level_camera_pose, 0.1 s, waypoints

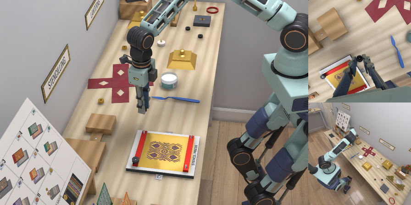R -65 1063 1303, 0 100 0, 40 0 91, 23. Base. Camera 1157, -2 63 78, 100 3 0
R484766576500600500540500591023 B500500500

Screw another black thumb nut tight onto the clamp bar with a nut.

R484771559499600500486500599016
